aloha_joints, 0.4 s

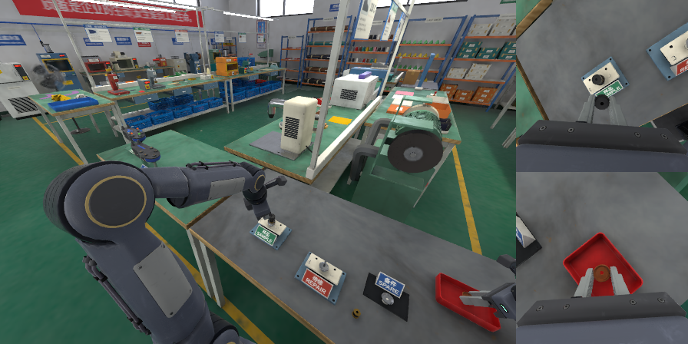R joints 13 46 -5 67 10 55 101, 625 -299 40, 24 35 -91, 83 -56 0, 31. L joints 7 0 -2 112 -23 44 142, 432 323 166, 37 2 -93, -58 -77 -25, 24. Torso joints 434. Base. Camera 43 54 666, 66 50 -57, 61 -79 0
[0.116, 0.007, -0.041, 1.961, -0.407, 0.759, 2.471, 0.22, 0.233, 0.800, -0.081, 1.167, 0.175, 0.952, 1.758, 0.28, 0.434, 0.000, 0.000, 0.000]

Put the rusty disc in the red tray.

[0.116, 0.007, -0.041, 1.961, -0.407, 0.759, 2.471, 0.15, 0.246, 0.831, -0.077, 1.178, 0.181, 0.916, 1.736, 0.39, 0.434, 0.000, 0.000, 0.000]
